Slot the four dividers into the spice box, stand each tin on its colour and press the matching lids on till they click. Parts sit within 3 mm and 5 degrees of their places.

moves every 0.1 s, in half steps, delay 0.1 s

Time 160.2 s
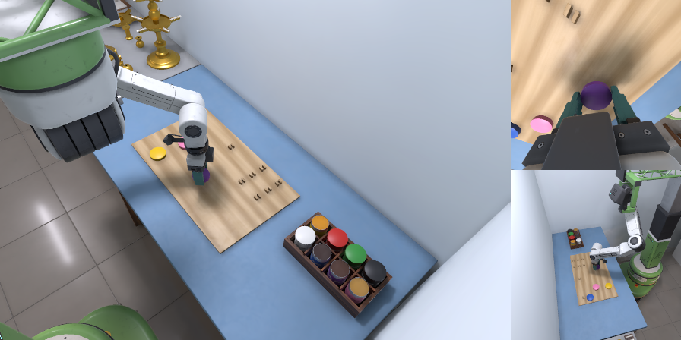C551 R465723420500600500493500400055e392623423

R587482428
R589482429
R587482428
R587484428
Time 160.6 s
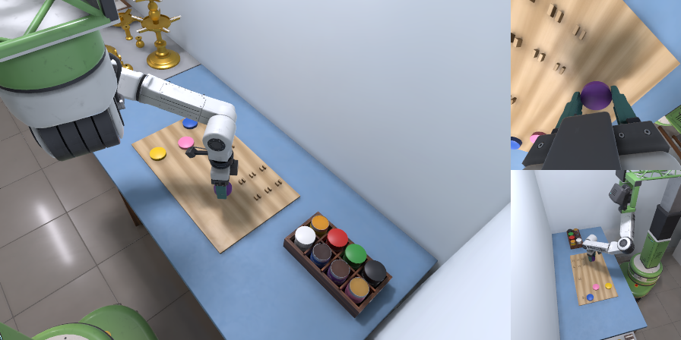C551 R483719405500600500493500400055e409631426

R587484428
R589482429
R589482429e609526489
R587482428
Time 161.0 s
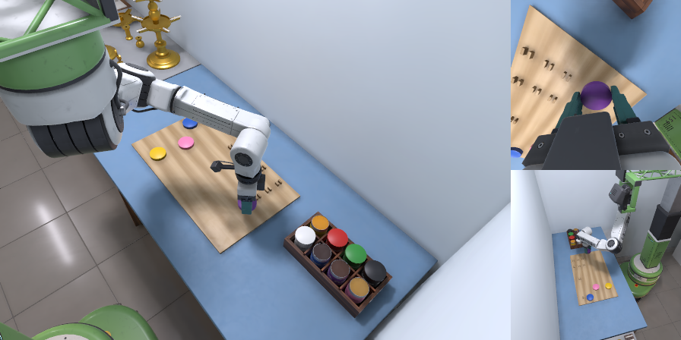C551 R500716391500600500493500400055e430639426

R587482428
R587482428
R589482429
R589482429e607504460
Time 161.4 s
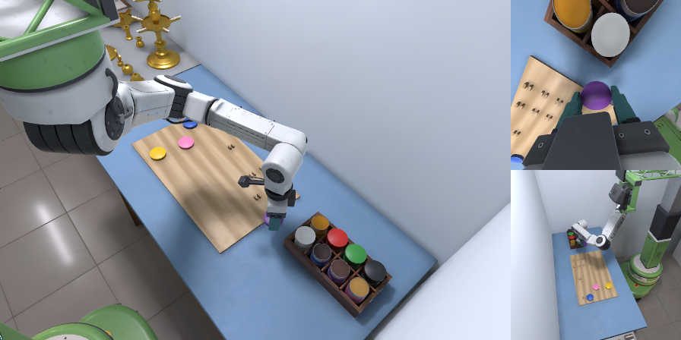C551 R521711374500600500493500400055e453644421

R587484428e607498455
R587482428e603494451
R587484428
R586486430
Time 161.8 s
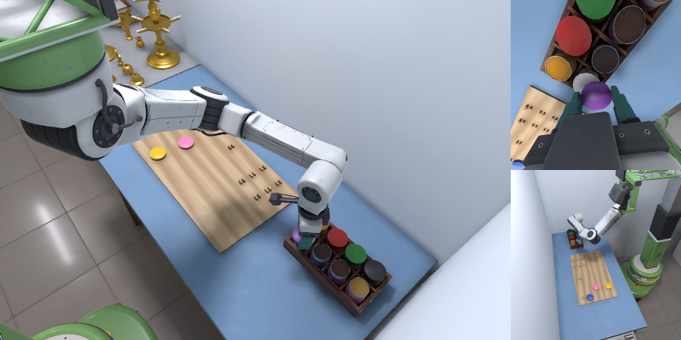C551 R537708361499600500493500400055e476644412

R583492433
R575500438
R555510458e551488453
R531514477
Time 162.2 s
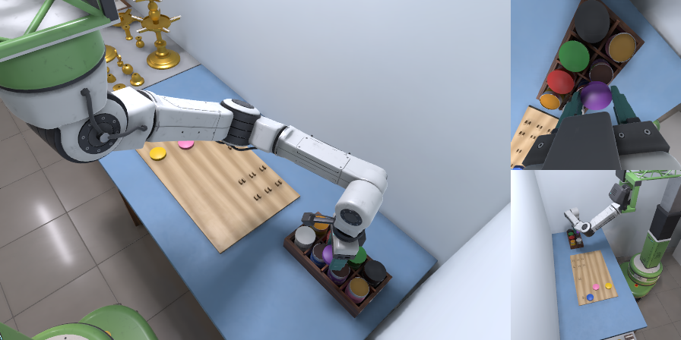C551 R557706344499600500493500400055e494642398

R511510494
hold
hold
R500500500
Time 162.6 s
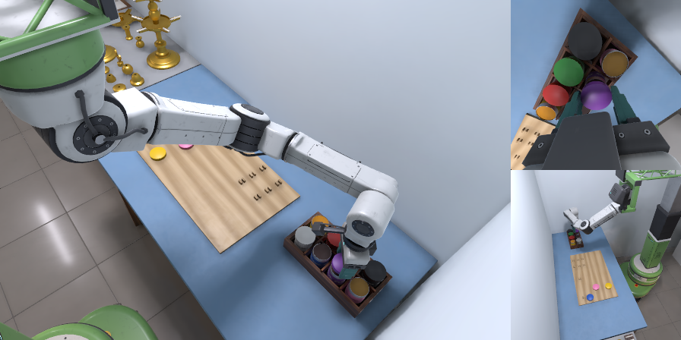C551 R561708341500600500493500400055e497642394

R500502500
R500514500
R499526502
R499528502
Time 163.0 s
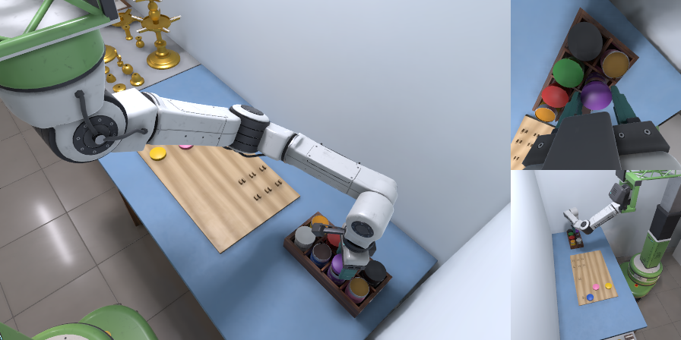C551 R561711341500600500493500400055e497642394

R500524500
R500520500
R500520500
R500526500
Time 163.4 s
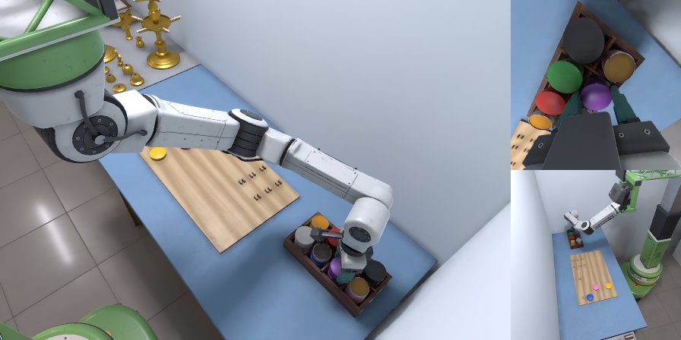C551 R561715342500600500493500400055e496644393

R500532500
R500534500
hold
hold
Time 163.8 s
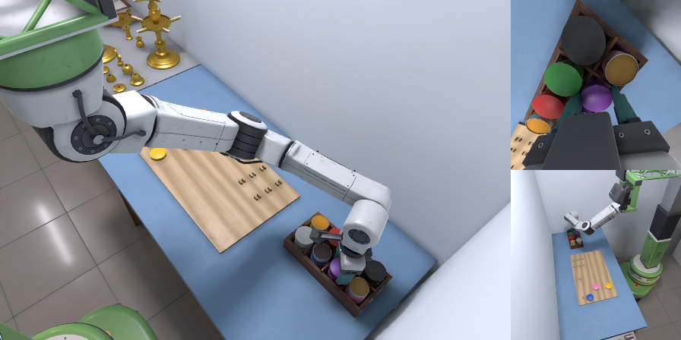C551 R561718342500600499493499400056e496645392

hold
R498518499
R500512500
R500506500
R500500500500500500510
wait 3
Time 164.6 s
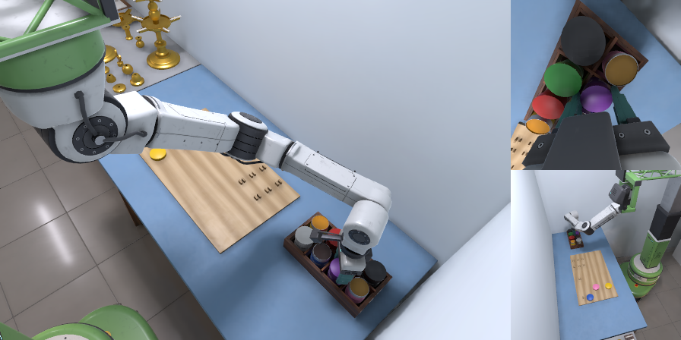C551 R561718342500600500493500400055e496646392

hold
R500498500
hold
hold
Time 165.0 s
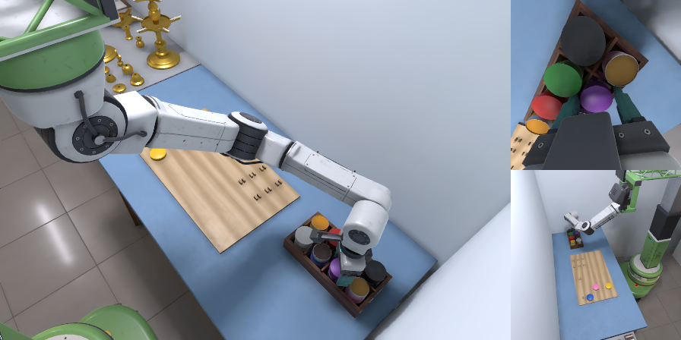C551 R561718342500600500493500400065e496646392

hold
R500486500
R497470501500500500503e506484511
R491446509
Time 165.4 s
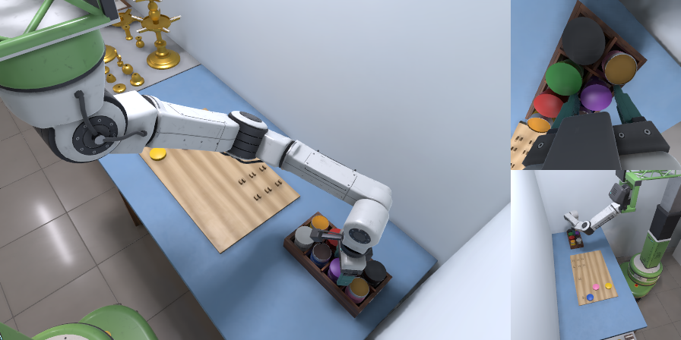C551 R561716342500600500493500400065e496645392

R479434521
R459456545
R435490567
R423508579e417510567
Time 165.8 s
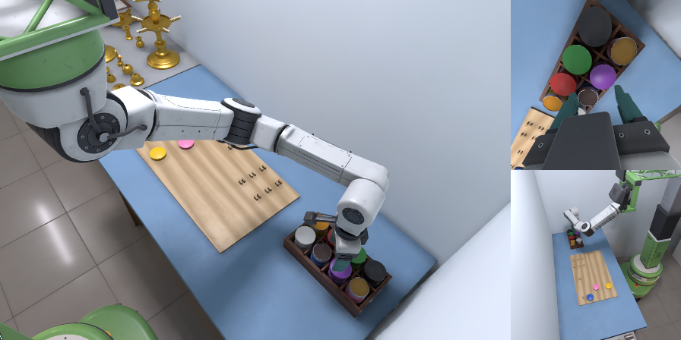C551 R555706349500600500493500400068e493642400

R422512581e415506564
R424512581e411504558
R424512581e407502551
R424512581
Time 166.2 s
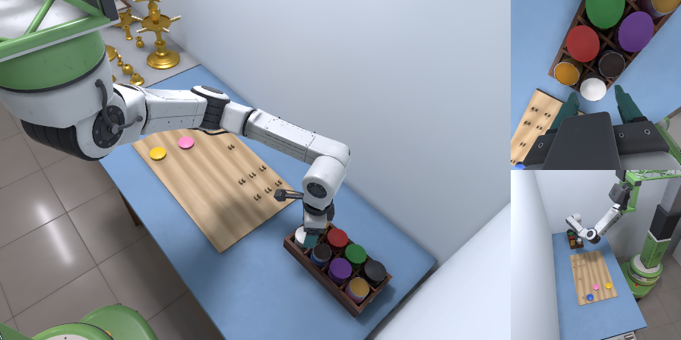C551 R538708366501600499493500400068e474644413

R423514579
R423512579
R425512580e405482533
R424512581
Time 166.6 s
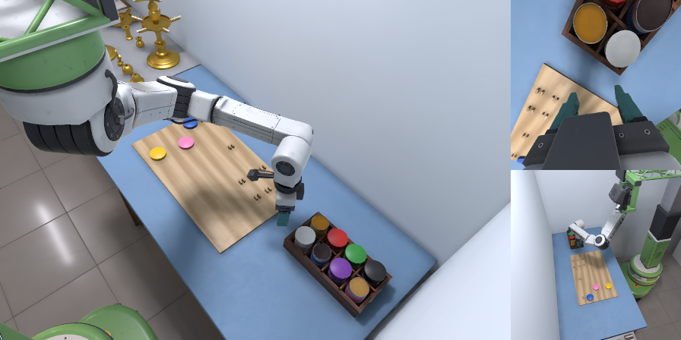C551 R524711380501600499493499400068e452643422

R425512580
R423512579
R423512579
R424512581
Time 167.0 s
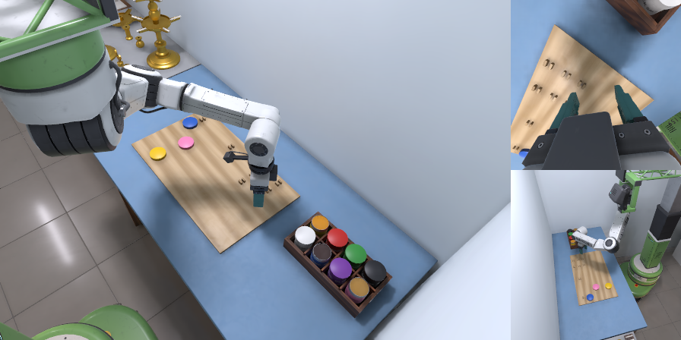C551 R508713397500600500493500400068e431639426

R424510581e419468504
R425510580
R425512580
R425512580
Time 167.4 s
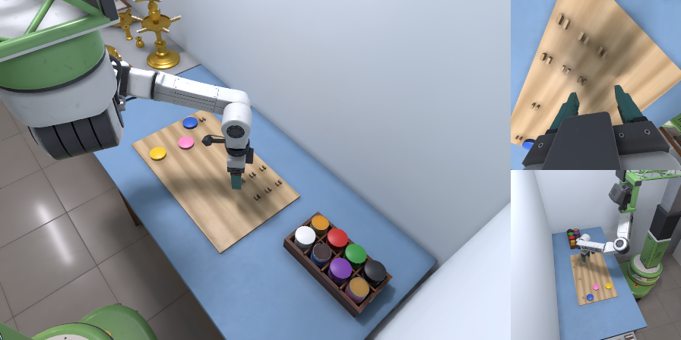C551 R492716415500600500493500400068e413633427

R422512581
R423512579
R425512580e452476489
R425512580
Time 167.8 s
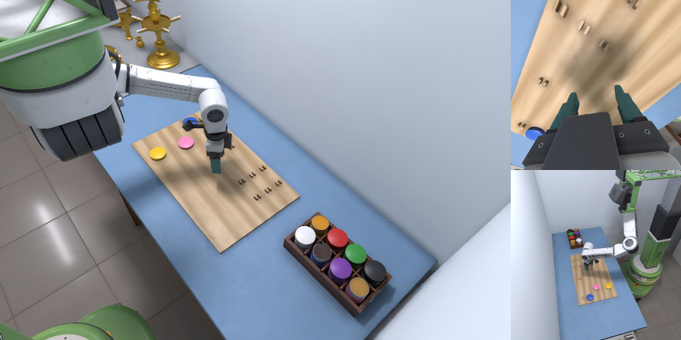C551 R474719434500600500493500400068e399629424

R424510581
R425510580
R425512580
R427512574
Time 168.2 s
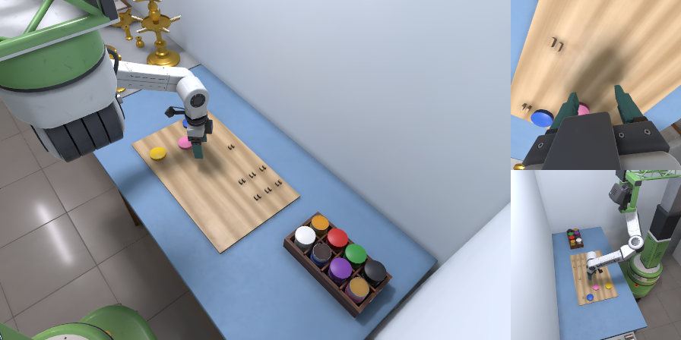C551 R458721451500600500493500400068e391625421

R435510567e489496495
R455506549
R472504531
R487502514
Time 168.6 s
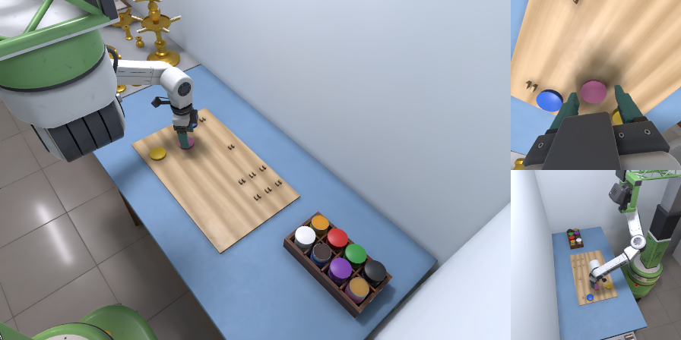C551 R446723464500600499493499400068e388625419

R496500505
hold
hold
R501512498
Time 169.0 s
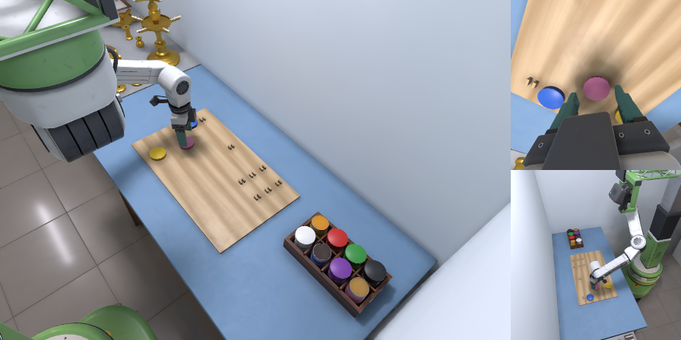C551 R444724465500600500493500400068e388625419

R498526499
R499534497
R498530499500500500477
R500522500
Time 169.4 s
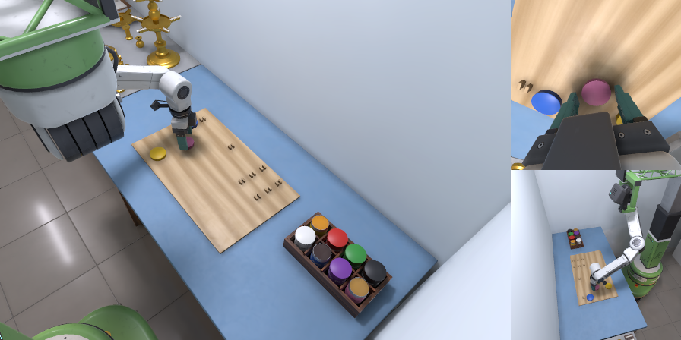C551 R444729464500600500493500400068e389628418

R500512500
hold
hold
hold
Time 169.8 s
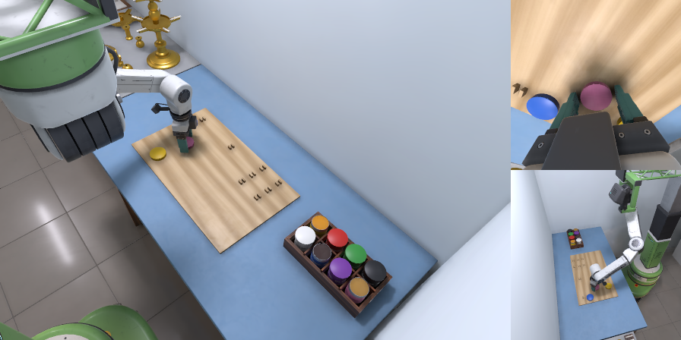C551 R444731464500600500493500400068e390630418

hold
hold
hold
hold
R504488495
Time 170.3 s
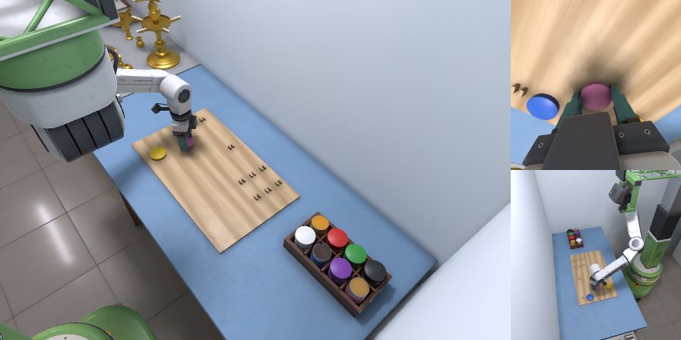C551 R444731464500600500493500400055e390630418

R512476488
R530468470e494478508
R549466448
R564470431
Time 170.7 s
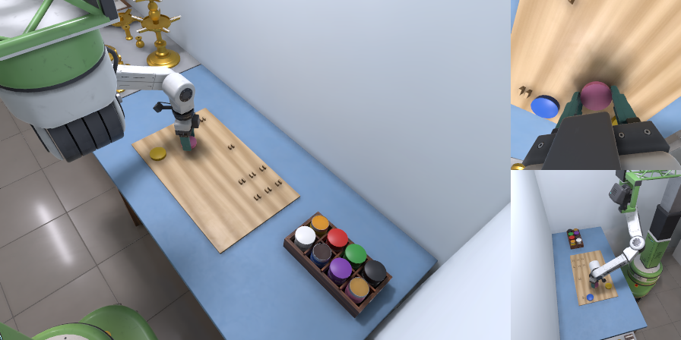C551 R449726460500600500493500400055e389627419

R569476424
R573482420e525498516
R576486419
R575488420
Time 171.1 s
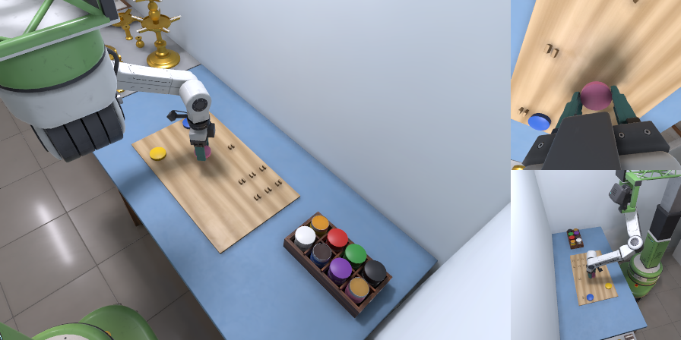C551 R464721444500600500493500400055e392626421

R575488420
R575486420
R575486420
R575488420
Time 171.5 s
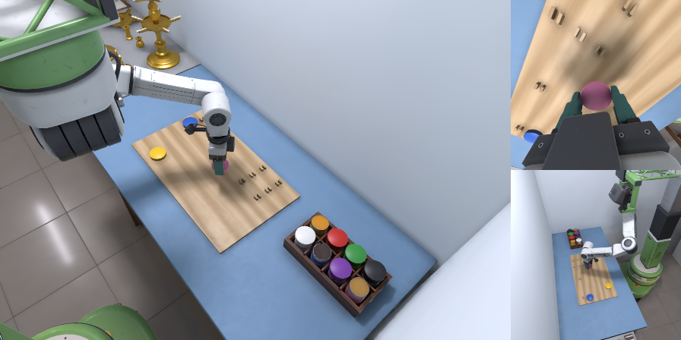C551 R480719427500600500493500400055e401629424

R575488420e571522514
R575488420
R573486420
R573486420
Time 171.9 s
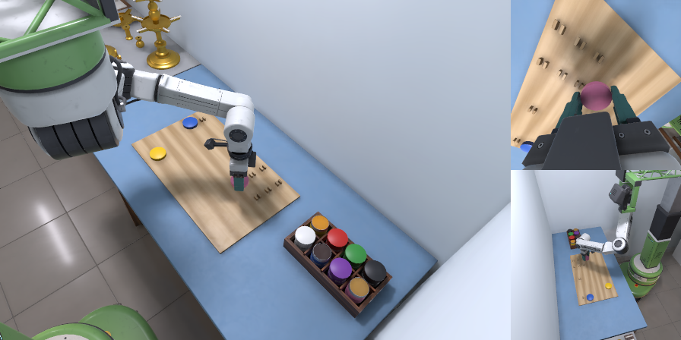C551 R496716410500600500493500400055e415634427

R575488420
R575488420
R575488420e597520486
R575486420
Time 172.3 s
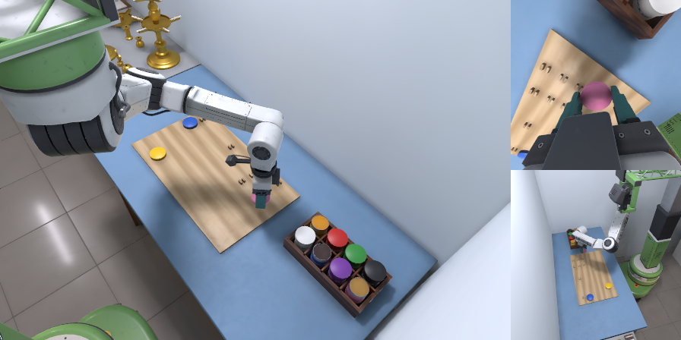C551 R512714393500600500493500400055e434641426

R575486420
R575488420
R575488420
R574488422e599504463
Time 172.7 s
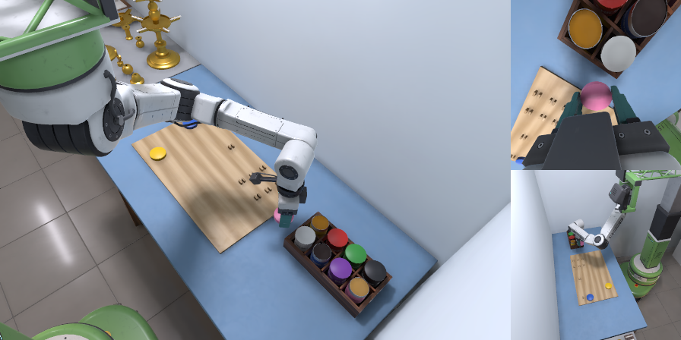C551 R528711376500600499493499400055e455644420

R574486422
R575486420
R573486420
R573488420
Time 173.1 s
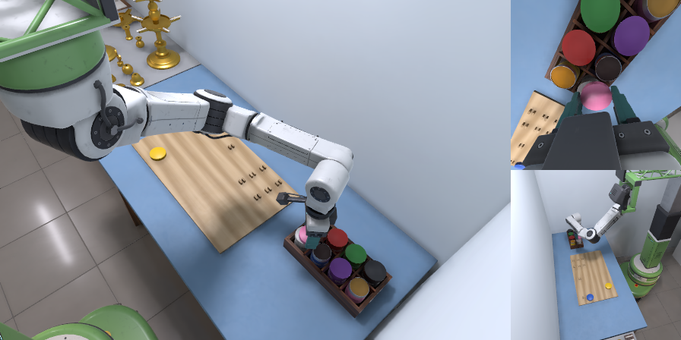C551 R544708359500600500493500400055e475645411

R575488420e589482438
R575490420501500498500
R574490422
R571498425
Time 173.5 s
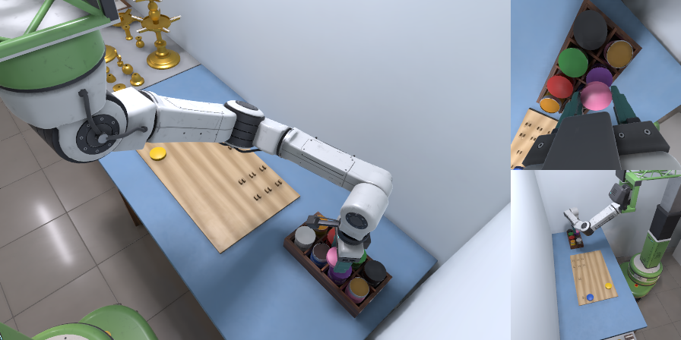C551 R557706344500600500493500400055e494642398

R564504435
R543512456
R524516476
R511512492
